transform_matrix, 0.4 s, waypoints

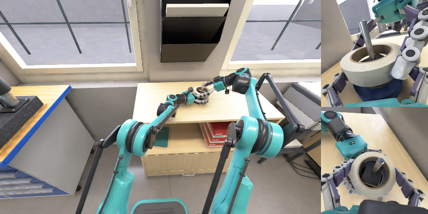R 716 -304 475, 37 66 -65, 88 -47 3, 110. L 721 -340 446, 35 -93 -9, -94 -35 -1, 112. Camera 56 -6 967, 73 -3 -69, -5 -100 0
right matrix: 0.289 0.882 0.373 0.716 0.586 -0.471 0.660 -0.304 0.757 0.028 -0.653 0.475; gripper: 0.110
left matrix: 0.026 -0.938 0.347 0.721 -0.087 -0.348 -0.934 -0.340 0.996 -0.006 -0.090 0.446; gripper: 0.112

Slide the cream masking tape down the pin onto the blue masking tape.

right matrix: 0.291 0.881 0.372 0.717 0.605 -0.471 0.642 -0.305 0.741 0.038 -0.670 0.468; gripper: 0.098
left matrix: 0.027 -0.938 0.347 0.714 -0.085 -0.348 -0.934 -0.321 0.996 -0.005 -0.089 0.447
